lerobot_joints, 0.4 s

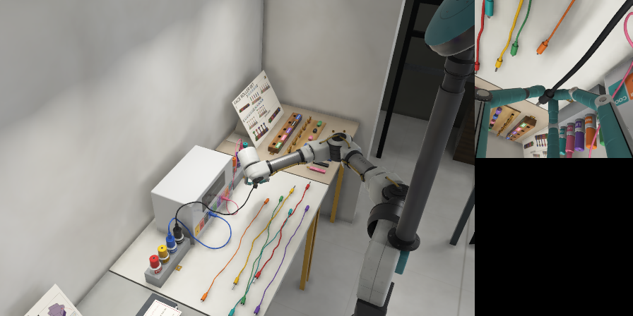R joints 83 48 -95 94 58 -98 42, 648 -423 994, 12 -51 -85, 99 11 7, 6, tips 0 -20 198, 3 0 199, -4 1 200. Torso joints 430. Base. Camera -9 978 2341, 37 -69 -62, -88 -47 0
{"j1.pos": 83.1, "j2.pos": 48.1, "j3.pos": -94.9, "j4.pos": 94.2, "j5.pos": 58.0, "j6.pos": -97.9, "j7.pos": 41.9, "grip.pos": 3, "thumb_x.pos": 0.0, "thumb_y.pos": -20.4, "thumb_z.pos": 197.7, "index_x.pos": 3.0, "index_y.pos": 0.4, "index_z.pos": 199.0, "middle_x.pos": -4.1, "middle_y.pos": 1.4, "middle_z.pos": 199.6, "t1.pos": 430.4, "forward.pos": 0.0, "left.pos": 0.0, "turn_left.pos": 0.0}

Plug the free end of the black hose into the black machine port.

{"j1.pos": 86.0, "j2.pos": 49.5, "j3.pos": -96.5, "j4.pos": 106.3, "j5.pos": 55.7, "j6.pos": -95.6, "j7.pos": 31.5, "grip.pos": 15, "thumb_x.pos": 0.0, "thumb_y.pos": -2.9, "thumb_z.pos": 192.5, "index_x.pos": -23.3, "index_y.pos": -13.6, "index_z.pos": 184.8, "middle_x.pos": 24.0, "middle_y.pos": -13.7, "middle_z.pos": 184.5, "t1.pos": 429.4, "forward.pos": -0.2, "left.pos": -0.1, "turn_left.pos": 0.0}
